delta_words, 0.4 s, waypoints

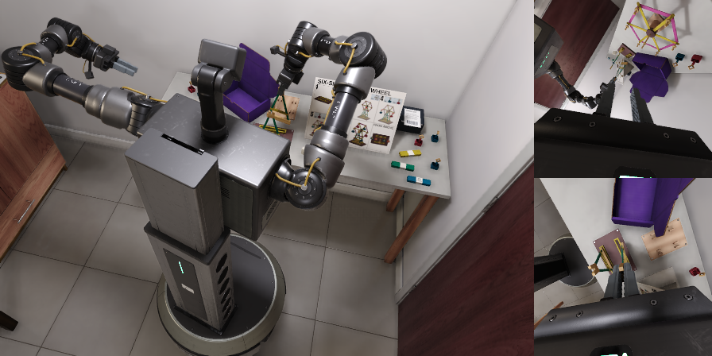R 96 958 1112, -23 97 11, 42 0 91, 6. L -450 932 1165, 91 38 -17, 4 33 94, 28. Base. Camera 1174, 4 80 60, 100 -5 0

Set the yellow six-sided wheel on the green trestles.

R left 20 down 24 near 3 ccw 13 close 6 L right 54 down 82 away 17 tipaway 11 cw 8 tipright 16 B500500500
